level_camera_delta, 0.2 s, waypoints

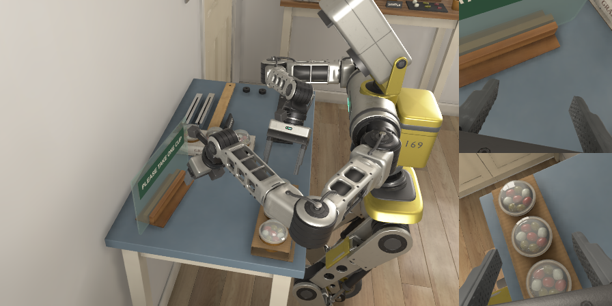R 154 741 921, -23 81 -54, -93 0 38, 78. L -65 774 920, -30 85 44, 83 0 56, 78. Base. Camera 909, 1 60 80, 100 -2 0

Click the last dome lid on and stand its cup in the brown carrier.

done
